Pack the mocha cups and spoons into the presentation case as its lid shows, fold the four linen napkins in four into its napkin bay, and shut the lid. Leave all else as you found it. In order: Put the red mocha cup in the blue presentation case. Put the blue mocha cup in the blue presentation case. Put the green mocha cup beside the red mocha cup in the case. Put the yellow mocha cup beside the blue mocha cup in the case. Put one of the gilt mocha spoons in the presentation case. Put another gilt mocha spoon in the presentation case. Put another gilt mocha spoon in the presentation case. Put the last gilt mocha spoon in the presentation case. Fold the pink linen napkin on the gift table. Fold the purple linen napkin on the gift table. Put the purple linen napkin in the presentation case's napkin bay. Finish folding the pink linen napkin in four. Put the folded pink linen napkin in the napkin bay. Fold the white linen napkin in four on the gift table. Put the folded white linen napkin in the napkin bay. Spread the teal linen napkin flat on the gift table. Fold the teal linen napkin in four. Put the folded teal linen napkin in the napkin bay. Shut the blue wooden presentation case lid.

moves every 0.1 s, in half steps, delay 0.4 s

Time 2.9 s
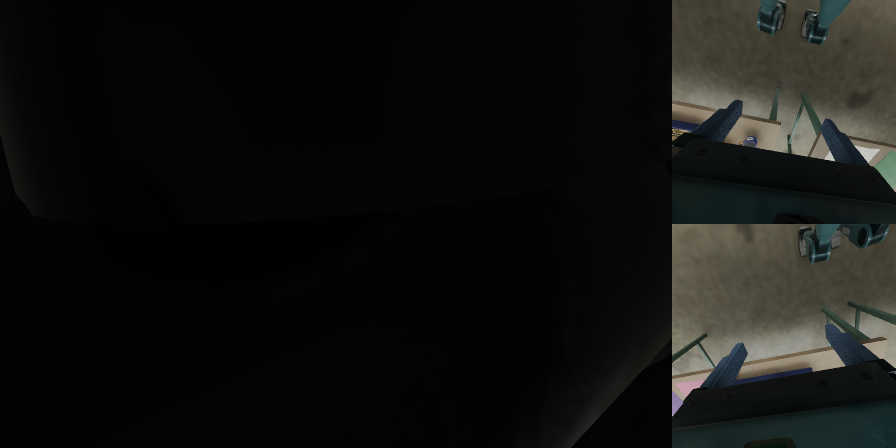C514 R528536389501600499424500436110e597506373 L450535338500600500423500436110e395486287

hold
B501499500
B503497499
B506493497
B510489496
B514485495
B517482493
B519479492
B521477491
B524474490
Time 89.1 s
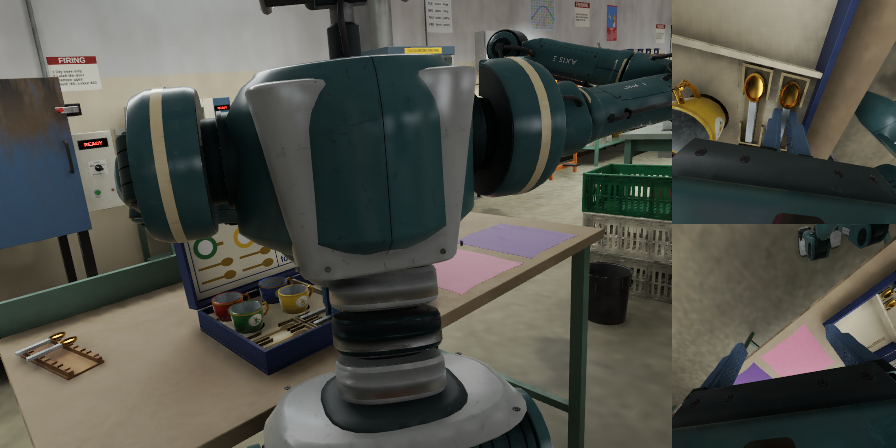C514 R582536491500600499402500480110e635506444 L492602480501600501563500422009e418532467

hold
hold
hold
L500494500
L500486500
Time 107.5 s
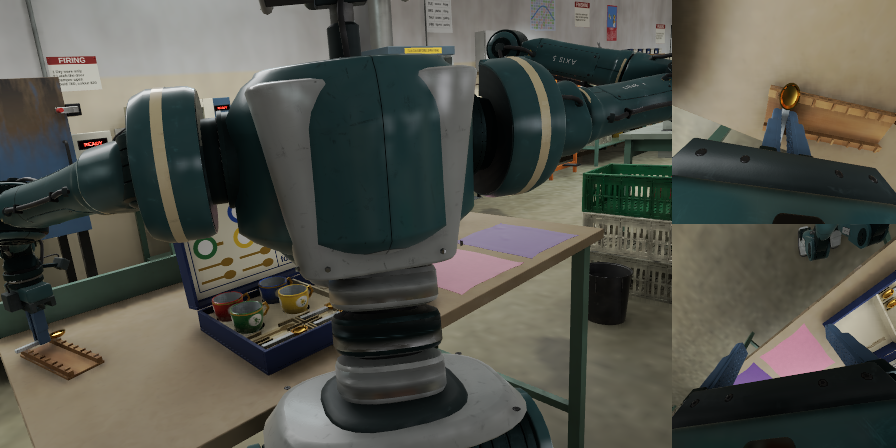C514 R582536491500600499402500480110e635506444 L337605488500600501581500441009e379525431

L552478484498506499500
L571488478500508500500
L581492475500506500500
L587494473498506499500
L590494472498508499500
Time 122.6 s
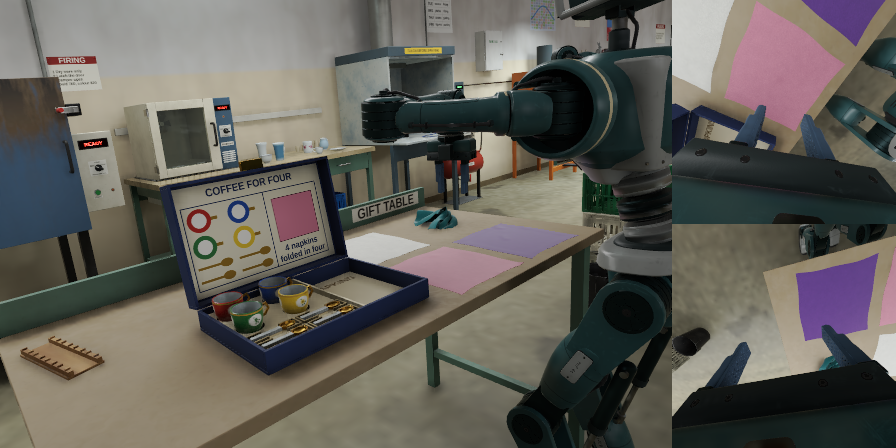C514 R669538627501600499422500437095e739504614 L570560557500600500581500442050e524507497

R437538461496536502500e445474531 L481522489503506500500
R437538461496536502500e437474531 L481522489503506500500
R435536460498536503500e433470527 L480524487501506498500
R435536460498536503500e427470525 L480524487501506498500
R437538461497538500500e421472523 L481524489501506498500
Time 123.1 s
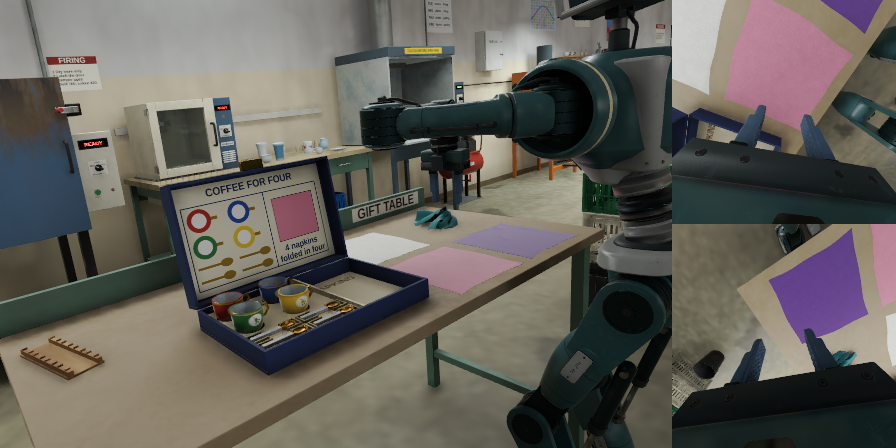C514 R655547618501600498407500463050e729494620 L566566554502600502578500437050e523510491

R437538461497538500500e415478521 L481522489501506498500
R437538461498536503500e417480515 L482522487501506498500
R436536462498536503500 L482522487501506498500
R437536461499536502500 L481524489501506498500
R437536461498536503500 L480524490503506500500
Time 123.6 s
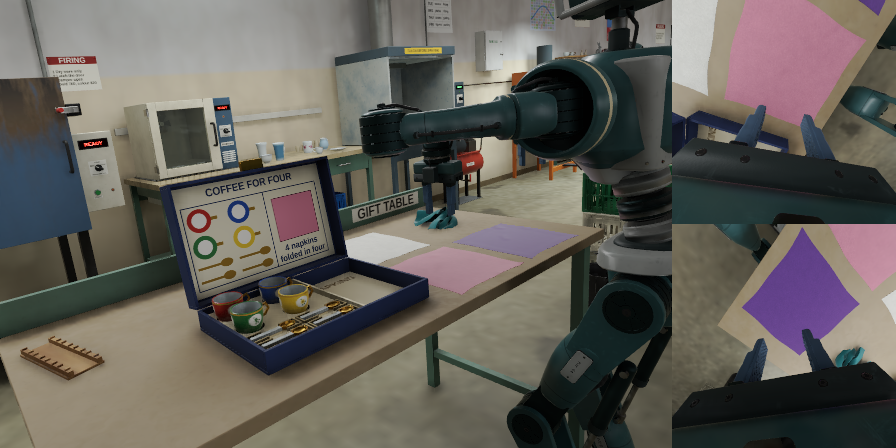C514 R638556607499600495400499495049e710486627 L560572551503600503574500433050e522513484

R436536462496536502500 L481524489503506500500
R436536462496536502500 L482522487501506498500
R436536462499536502500 L481522486501506498500
R437538461499536502500e413508486 L481524489501506498500
R437538461498536503500e417510481 L481524489501506498500
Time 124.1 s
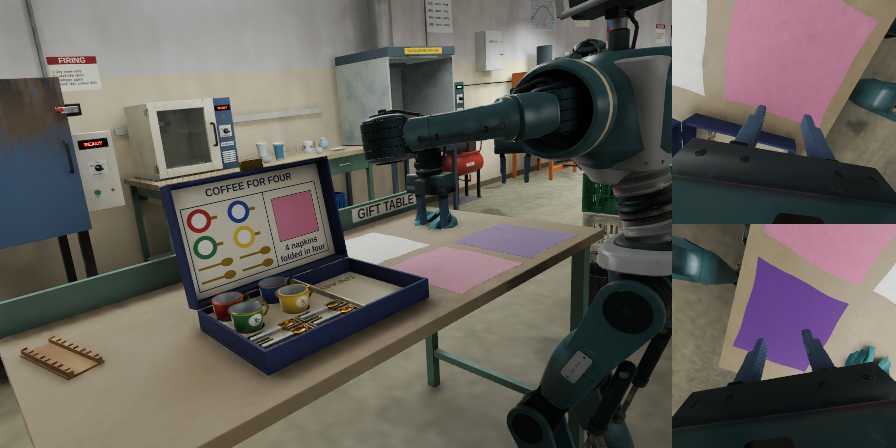C514 R622566597497600495404499528049e686483630 L556578548505600504570500429050e523516477

R439536462496536502500 L481522489501506498500
R440536463497536500500 L481522489501506498500
R445538467497534500500 L483526490503506500500
R454542471499530502500 L487528490503506500500
R470546480499520502500 L490532493
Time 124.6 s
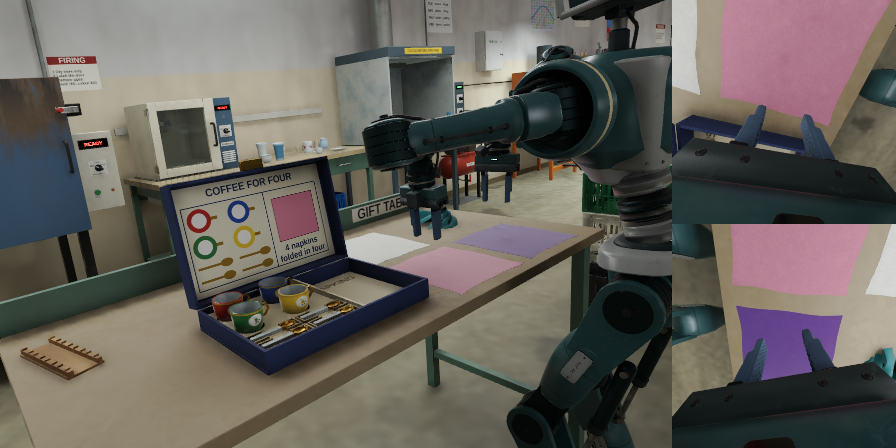C514 R605577586494600494418499558049e663486627 L551585545506600505566500425050e523518472

R483550490 L494536498
R492554497 L498540499
R499556502 L500542500
R500554500e484530495 L500540500
R500550500e485524494 L500538500
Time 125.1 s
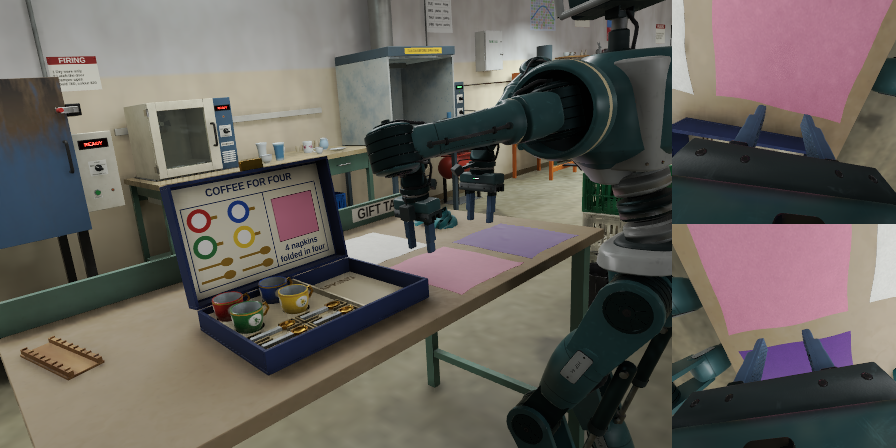C514 R592587578493600494438500578049e646493622 L547592542508599506562500422050e524520468

R500536500 L500528500
R502524501 L500518500
R500510500 L500508500
hold
hold
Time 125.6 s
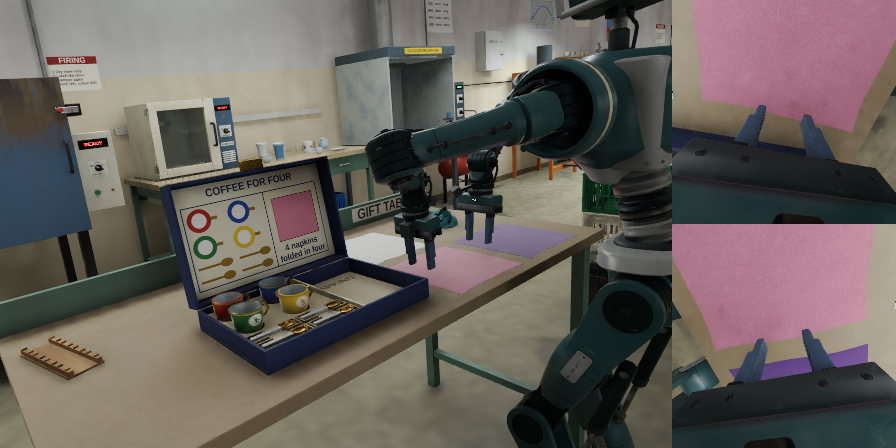C514 R591601578493600494438500578049e642501620 L547602542508599506562500422050e524524469

hold
R500502500 L500502500
R500506500 L500506500
R500512500 L502512501
R503516500 L502516501e500502507
R503520500 L502518501e498498509
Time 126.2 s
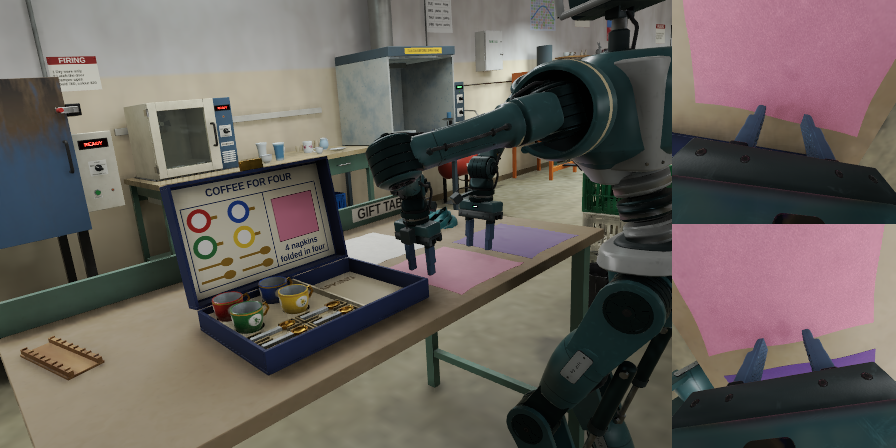C514 R592605578492600494438500578049e641503620 L547605542508599506562500422050e524525470

R503518500 L502518501e500502507
R501514498 L502514501
R501508498 L500508500
hold
R500502500
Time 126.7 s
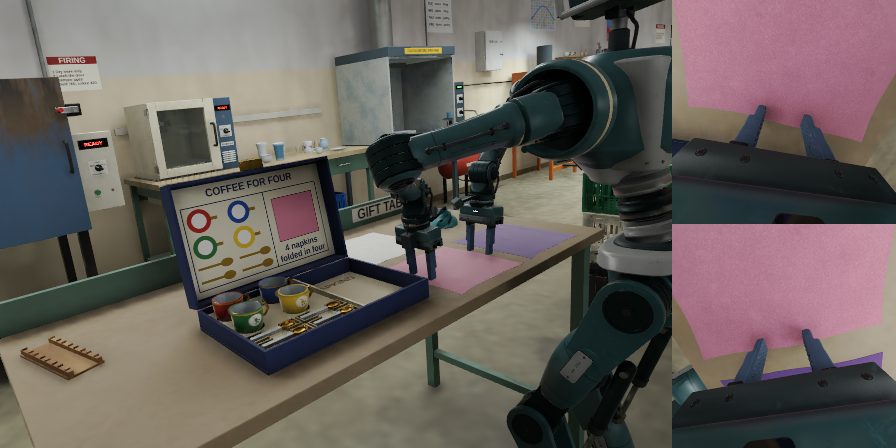C514 R592608578493600494438500578049e640506620 L547608542508599506562500422050e524525471

hold
hold
R500504500 L500504500
R500504500500500500493 L500506500500500500492
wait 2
L498504499500500500503
R499504502502500501496 L498504499500500500497
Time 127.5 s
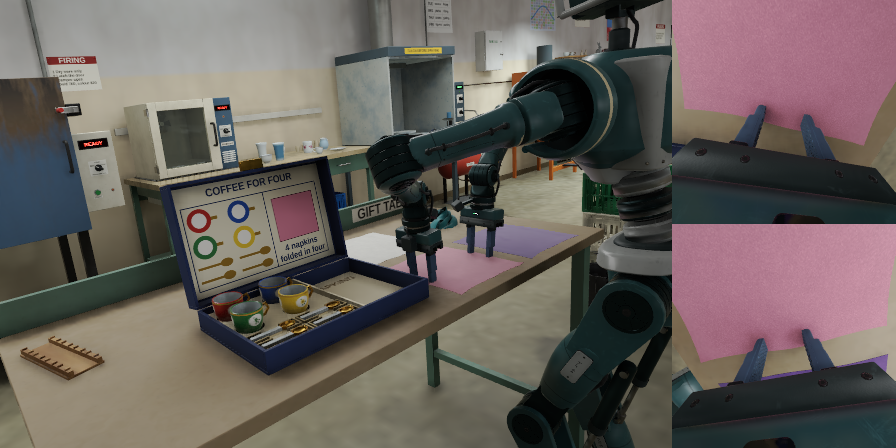C514 R592610577493600494438500578049e640507620 L547610543508599506562500422050e524526472

hold
hold
hold
R499504502500500500494 L498506499500500500493
hold
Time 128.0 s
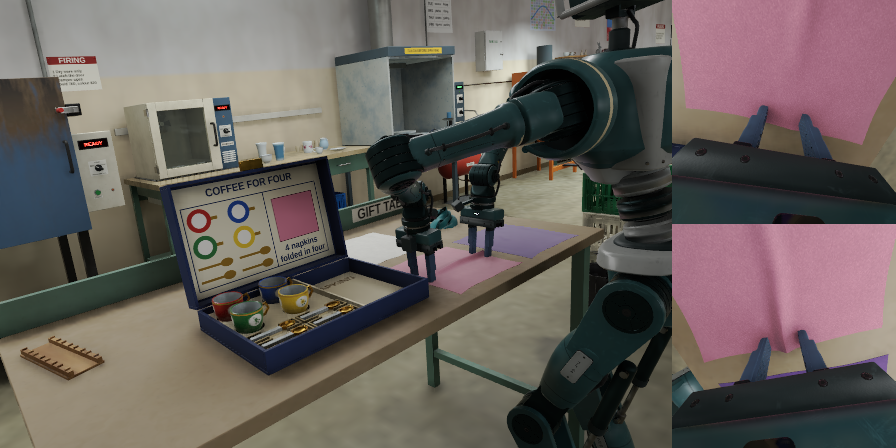C514 R592610577492600494438500578039e640507619 L547610543508599506562500422040e524526472

hold
hold
R499504502500500500495 L501504498500500500496
hold
hold
hold
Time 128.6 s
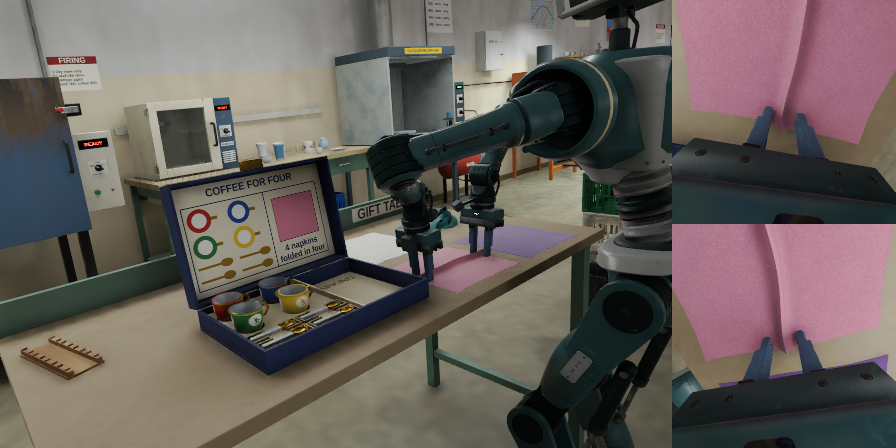C514 R592610577492600493438500578033e640507620 L547610543508599506562500422032e524526472

R500504500502500501495 L498506499500500500494
hold
hold
hold
R500504503500500500495 L500504500500500500496
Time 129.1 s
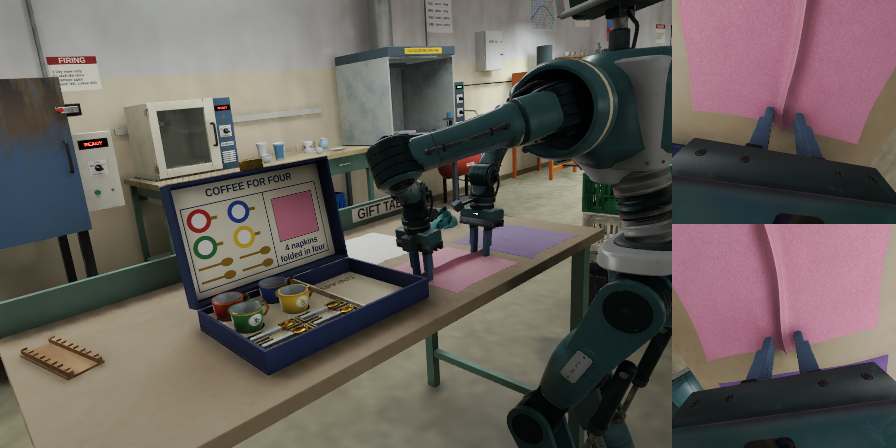C514 R592610577493599493438501578024e640507620 L547610542508599506562500422024e524526472

hold
hold
R500504500
R500504500500500500495 L498506499500500500494
hold
